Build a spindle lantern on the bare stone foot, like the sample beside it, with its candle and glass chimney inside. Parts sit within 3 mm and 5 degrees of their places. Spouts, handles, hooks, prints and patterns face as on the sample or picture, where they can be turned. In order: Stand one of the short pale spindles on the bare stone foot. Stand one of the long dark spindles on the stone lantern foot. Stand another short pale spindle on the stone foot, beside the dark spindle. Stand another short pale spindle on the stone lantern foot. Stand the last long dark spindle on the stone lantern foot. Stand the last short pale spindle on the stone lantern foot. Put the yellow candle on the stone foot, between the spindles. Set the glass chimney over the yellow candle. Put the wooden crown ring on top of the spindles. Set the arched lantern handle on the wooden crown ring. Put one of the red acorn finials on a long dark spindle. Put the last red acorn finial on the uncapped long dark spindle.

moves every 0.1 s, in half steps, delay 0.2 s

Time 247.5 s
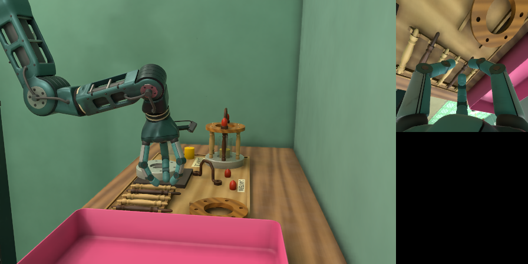C512 R476576465508599487496487401030t500476652i520512653m480512653e406525466

R478526583518512511500
R484528560513508507500
R492524537507504504500
R498514516
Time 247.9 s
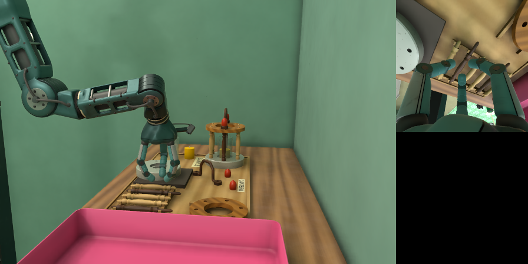C512 R472582483500600498487499401030t500476652i520512653m480512653e403527470

hold
hold
hold
hold
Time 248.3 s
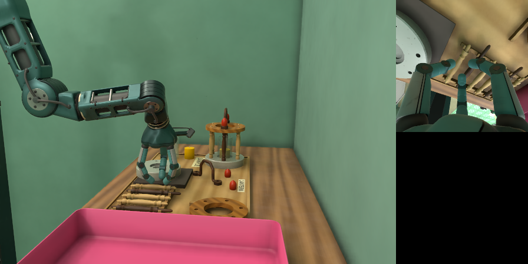C512 R472583485500600500486500401030t500476652i520512653m480512653e403527471

R498514499
R496526499
R496530499500502500500
R501526498
R500516500
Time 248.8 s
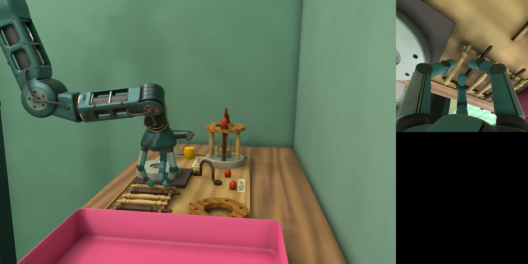C512 R471587485500600500486500401030t500476652i520512653m480512653e403527471

R500504500
hold
Rt500503500i497498500m503498500
Rt500505500i495497500m505497500
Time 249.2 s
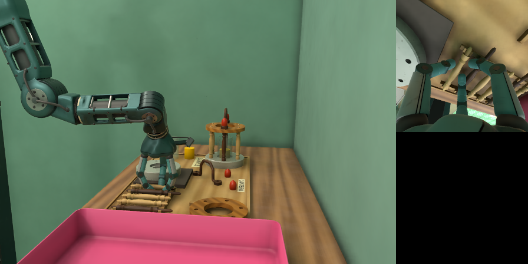C512 R471590485500600500486500401030t500476652i520512653m480512653e403527471

Rt500505500
Rt500499500i495497500m505497500
Ri495497500m505497500
Ri495497500m505497500
